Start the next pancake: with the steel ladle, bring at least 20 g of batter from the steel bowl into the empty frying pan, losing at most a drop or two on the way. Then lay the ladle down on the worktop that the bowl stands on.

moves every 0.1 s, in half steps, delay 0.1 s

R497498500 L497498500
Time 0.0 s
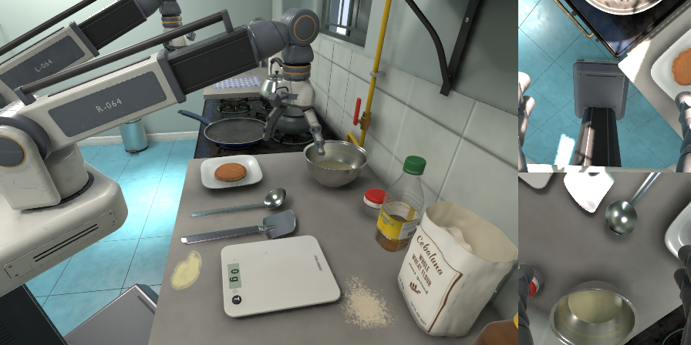C531 R517578408500600500422500563126t500425646i512574647m488574647e494523402 L432557495500600500578500437126t500575645i512426647m488426647e412507483

hold
hold
hold
R499496499
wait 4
L499498499t500499500i500501500m500501500
R499498490500502500500 L500500494500506500500t500491500i500509500m500509500
R497500477500504500500 L502504487500514500500t500488500i500512500m500512500
R496500456500510500500 L505510476500526500500t500489500i500511500m500511500
R496500436500514500500 L509514466500536500500t500491500i500511500m500511500
R495502418500518500500 L512520458500548500500t500493500i500511500m500511500
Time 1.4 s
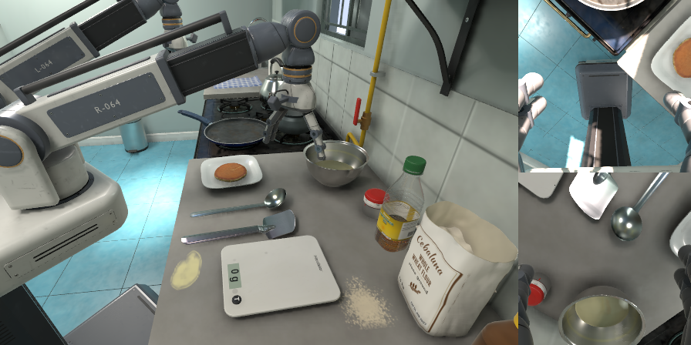C531 R517578402500600500425500566126t500425646i512574647m488574647e494523399 L433559491500600500569500428108t500563646i512438647m488438647e412508481

R494502408500520500500 L513524453499554499500t500494500i500511500m500511500
R488504402500520500500 L513526453499558499500t500494500i500511500m500511500
R486502402499522499500 L515524452500558500500t500494499i500511497m500511497
R481502404499522499500 L513524451500558500500t500493499i500511493m500511493
R477502405500522500500 L513524451500556500500t500492500i500512488m500512488
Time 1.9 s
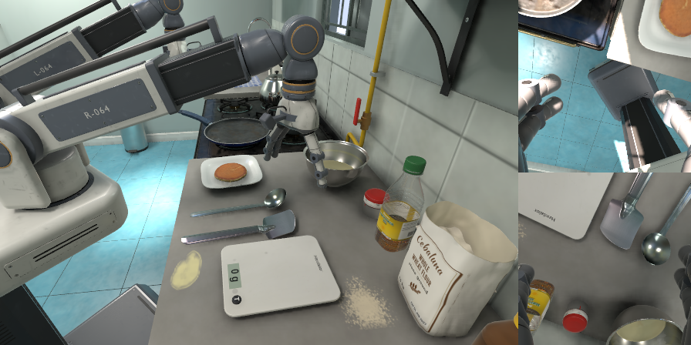C531 R515579379500600501438500578126t500425646i512574647m488574647e491524380 L437565480500600500528500404081t500553646i512455646m488455646e415513472

R473504406500522500500 L513526453497556500500t500491497i500512486m500512486
R470504406499522501500 L513524453497558500500t500491495i500511490m500511490
R466504408497522500500 L515524452499558499500t500491491i500510495m500510495
R464502409497522500500 L515524452500558500500t500490488i500503498m500503498
R459502412500522500500 L515524452500556500500t500489489i500504500m500504500
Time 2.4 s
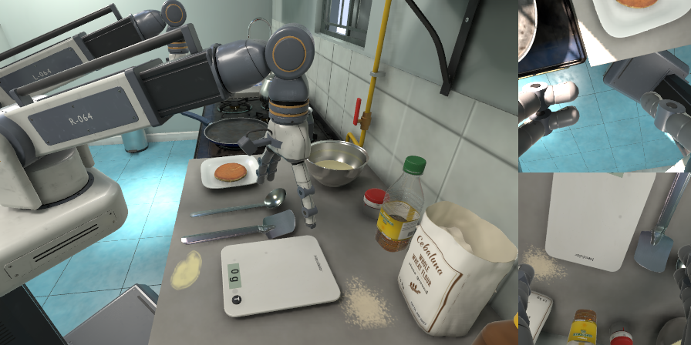C531 R508581355500600501454500589126t500425646i512574647m488574647e485526361 L441572467500600500478500402050t500539639i512472631m488472631e418519462

R457502413500522500500 L512524452499558499500t500491493
R450504415500524500500 L512526452499558499500t500493497
R447504417497524500500 L513526453497558500500t500499502i500502499m500502499
R444504420499524501500 L513524453499556501500t500498501i500507497m500507497
R443504422499522501500 L513524453499556499500t500499500i500501500m500501500
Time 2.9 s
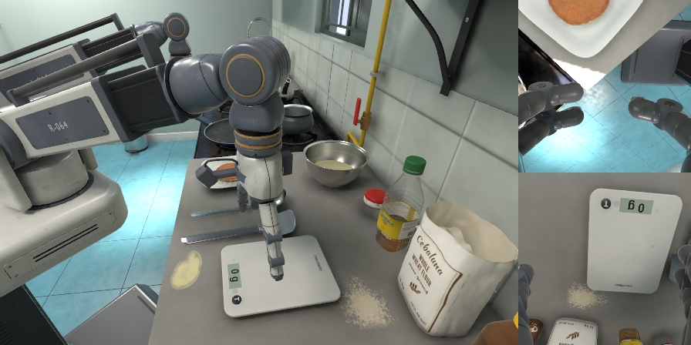C531 R497582334500600501473500596126t500425646i512574647m488574647e475527344 L445579455499600499433499425036t500529631i512475630m488475630e421525452

R437504424500524500500 L512524452499558499500t500497498i500499501m500499501
R434504427500524500500 L512524452499558499500
R438502437499522501500 L513524453500558500500
R445502447499518501500 L515524452499556499500i500499500m500499500
R461500463497514500500 L513524453499556499500
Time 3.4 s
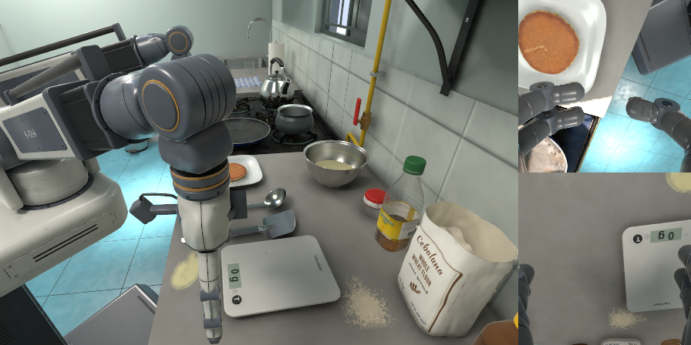C531 R482584316500600501493499600126t500425646i512574647m488574647e462529329 L449586443499600500406499467033t500526629i512476631m488476631e424530442

R473500476 L512526452499558499500
R487498490500504500500 L512526452500558500500
L513524453500558500500
L513524453497556500500
R497498503 L512524452497558500500
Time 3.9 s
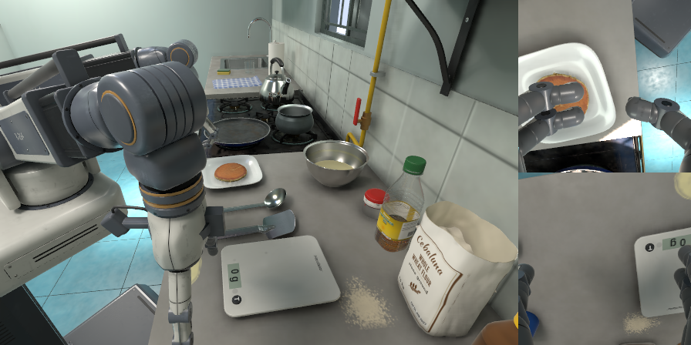C531 R477584311500600501498499600126t500425646i512574647m488574647e457529325 L453592431499600500401499517033t500526629i512475631m488475631e428536432

L512526452499558499500
L512526452499558499500
L513524453499556499500
L512524452499556499500
L512526452500558500500
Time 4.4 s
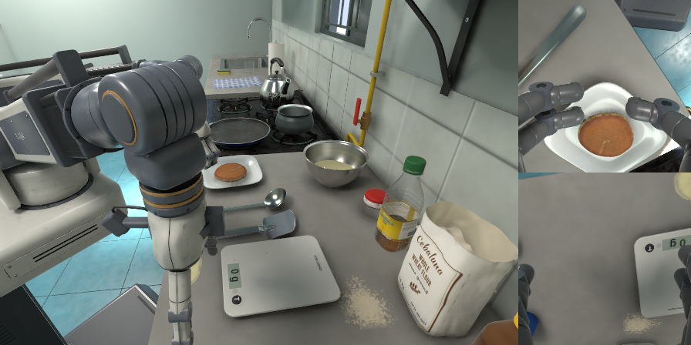C531 R477584311500600501498499600126t500425646i512574647m488574647e457529325 L456599418499600500422499563033t500526629i512475631m488475631e431541422

L512524452499558499500
L512524452499558499500
L512524455499556499500
L512522458500552500500
L509520463500544500500
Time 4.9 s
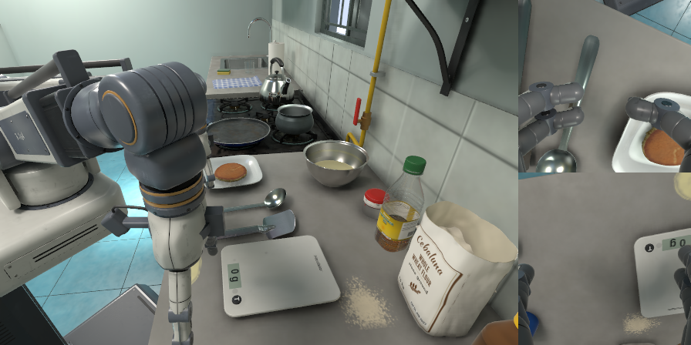C531 R477584311500600501498499600126t500425646i512574647m488574647e457529325 L460606406500600500462500592033t500526629i512475631m488475631e434547412

L506514472499532499500
L504508484499520499500
L500502494499510499500
L499498499
hold
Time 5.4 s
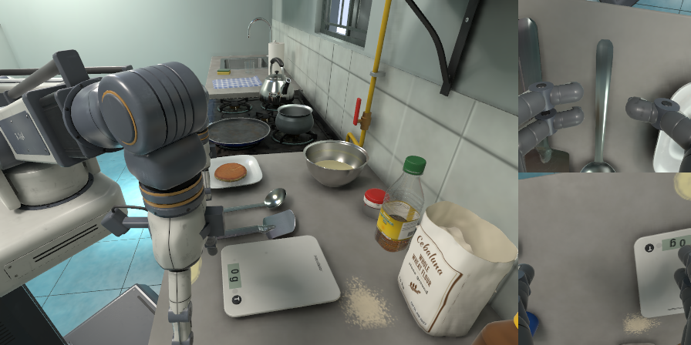C531 R477584311500600501498499600126t500425646i512574647m488574647e457529325 L461609401500600500482500598033t500526629i512475631m488475631e436550407

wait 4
R496494501 L497496503
hold
hold
hold
L497506500
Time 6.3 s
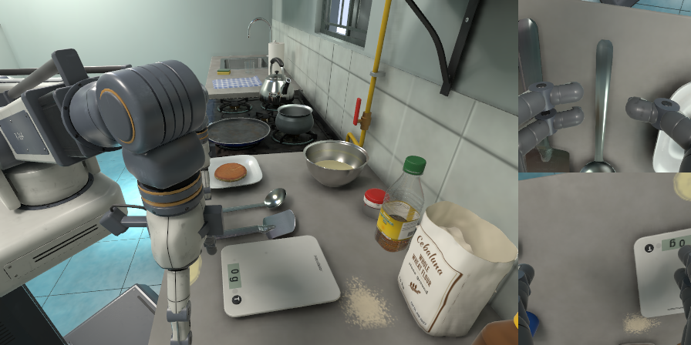C531 R477584311500600501498499600126t500425646i512574647m488574647e457529325 L461609401500600500482500598033t500526629i512475631m488475631e436549407

L497518500
L496534499
L497546497
L497546497
L499540499500502500500
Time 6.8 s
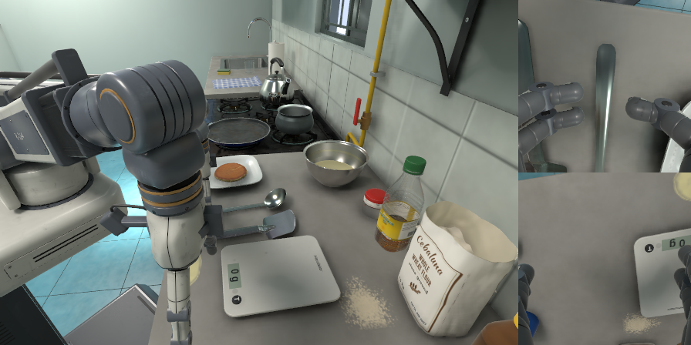C531 R477584311500600501498499600126t500425646i512574647m488574647e457529325 L461617400500600500482500598033t500526629i512475631m488475631e436555406

L497530500
L497524500
L499518501
L499516501
L499514501
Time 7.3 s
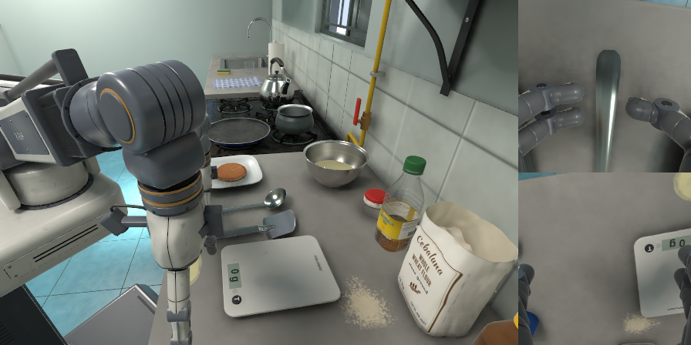C531 R477584311500600501498499600126t500425646i512574647m488574647e457529325 L461624400500600500483500599033t500526629i512475631m488475631e436561406

L499510501
hold
hold
hold
Lt500495500i500505500m500505500
hold
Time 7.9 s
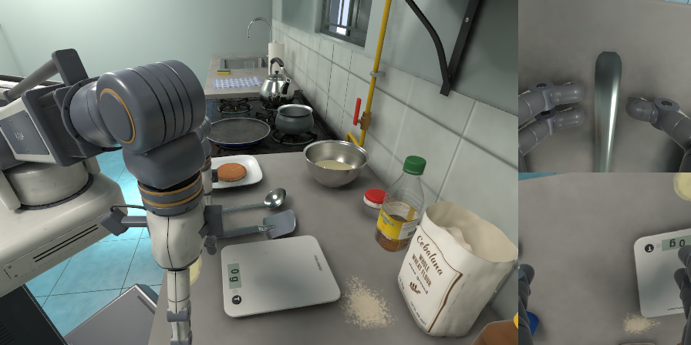C531 R477584311500600501498499600126t500425646i512574647m488574647e457529325 L461626400500600500483500599033t500526629i512475631m488475631e436563406

Li500505500m500505500
Lt500497500i500505500m500505500
Lt500498500i500505500m500505500
Lt500498500i500505500m500505500
Lt500497500i500505500m500505500
